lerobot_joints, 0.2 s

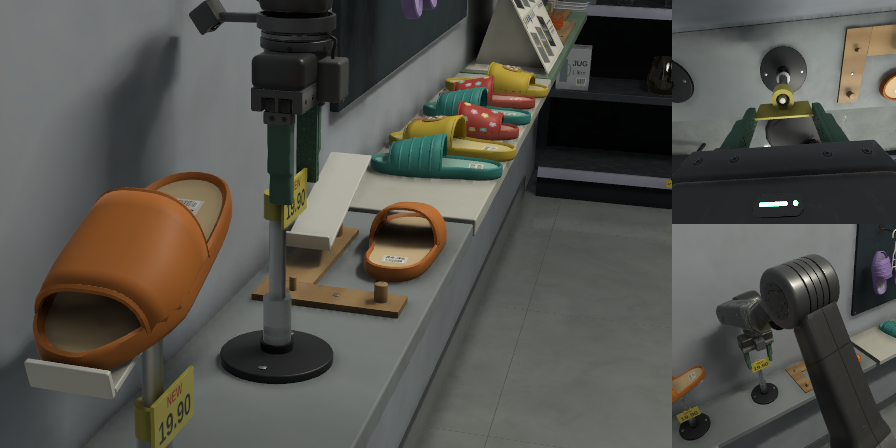R joints 32 40 69 0 71 9, 505 -354 183, 0 1 -100, -65 -76 0, 69. Torso joints 431. Camera 900 554 464, -41 -86 -31, -90 43 2
{"j1.pos": 32.0, "j2.pos": 40.4, "j3.pos": 68.6, "j4.pos": 0.2, "j5.pos": 71.2, "j6.pos": 8.6, "grip.pos": 62, "t1.pos": 431.5}

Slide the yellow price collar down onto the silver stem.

{"j1.pos": 32.0, "j2.pos": 42.6, "j3.pos": 70.6, "j4.pos": 0.1, "j5.pos": 67.1, "j6.pos": 8.6, "grip.pos": 54, "t1.pos": 431.4}
